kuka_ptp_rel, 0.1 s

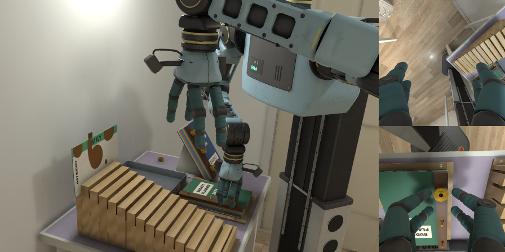R joints -8 42 -72 127 4 -84 32, 123 -110 60, 1 0 -100, 71 70 1, 33, tips 18 -25 131, 19 25 131, -19 24 131, -19 -24 131. L joints 98 58 -80 115 -79 103 -31, 415 218 443, 0 0 -100, 0 -100 0, 112, tips 19 66 131, 19 -66 131, -19 -66 131, -19 66 131. Torso joints 853. Base. Camera 681 778 663, -39 -86 -33, -92 40 6

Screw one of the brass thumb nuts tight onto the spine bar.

R: PTP_REL {A1 3.59, A2 0.02, A3 -3.44, A4 -0.16, A5 1.18, A6 0.41, A7 -9.48}
L: PTP_REL {A1 0.06, A2 -0.03, A3 0.03, A4 -0.03, A5 0.06, A6 0.06, A7 0.02}
